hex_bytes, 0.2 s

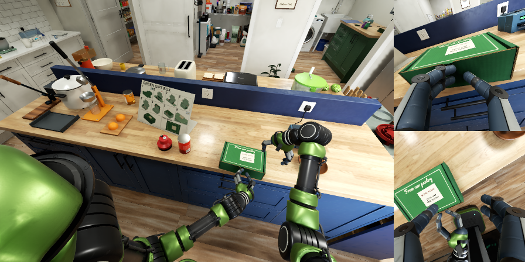R 361 614 451, 7 99 13, 77 3 -64, 79, tips 0 -49 146, 12 48 147, -12 47 147. L 247 756 437, 21 21 96, 89 36 -27, 14, tips 0 16 146, 12 -15 146, -12 -15 146. Base. Head 25 45. Camera 1718, 0 71 71, 100 0 0

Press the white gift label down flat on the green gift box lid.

7CE8C77818008008005E48008008008008008008008008008147F2886800800800E3B800800800800800800800800800800800800800800
